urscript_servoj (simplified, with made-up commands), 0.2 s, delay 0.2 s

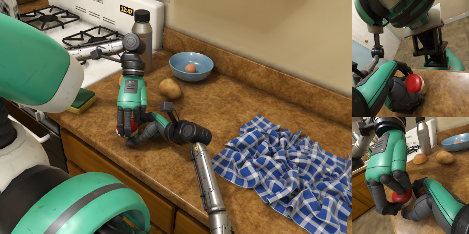R joints 47 31 -47 104 -90 57 -156, 422 77 22, -53 64 -56, 77 64 0, 55, tips 16 11 125, 24 82 125, 6 80 125, -10 43 56, -22 42 51. L joints 81 37 -65 96 115 -101 -79, 413 86 59, 1 0 -100, 78 62 1, 55, tips 16 -11 124, 24 -81 125, 6 -82 125, -10 -43 56, -22 -42 50. Torso joints 229. Camera -65 -413 635, 64 45 -62, 61 -79 7
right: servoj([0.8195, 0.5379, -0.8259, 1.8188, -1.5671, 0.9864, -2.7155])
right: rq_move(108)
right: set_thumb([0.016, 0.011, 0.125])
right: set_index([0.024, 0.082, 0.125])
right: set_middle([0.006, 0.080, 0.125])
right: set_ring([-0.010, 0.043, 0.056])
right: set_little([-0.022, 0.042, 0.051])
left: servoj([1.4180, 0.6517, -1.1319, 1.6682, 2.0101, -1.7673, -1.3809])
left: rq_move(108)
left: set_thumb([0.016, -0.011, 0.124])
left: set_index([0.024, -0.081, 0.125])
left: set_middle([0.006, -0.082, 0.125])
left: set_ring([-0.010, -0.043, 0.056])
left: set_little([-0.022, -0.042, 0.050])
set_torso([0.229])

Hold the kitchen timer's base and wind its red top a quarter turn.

right: servoj([0.8206, 0.5370, -0.8269, 1.8171, -1.5646, 0.9901, -2.7169])
right: rq_move(87)
right: set_thumb([0.016, 0.005, 0.124])
right: set_index([0.024, 0.087, 0.125])
right: set_middle([0.006, 0.085, 0.125])
right: set_ring([-0.010, 0.044, 0.056])
right: set_little([-0.021, 0.041, 0.052])
left: servoj([1.4135, 0.6513, -1.1350, 1.6653, 2.0073, -1.7666, -1.3877])
left: rq_move(88)
left: set_thumb([0.016, -0.006, 0.124])
left: set_index([0.024, -0.086, 0.125])
left: set_middle([0.006, -0.087, 0.125])
left: set_ring([-0.010, -0.044, 0.055])
left: set_little([-0.021, -0.041, 0.051])
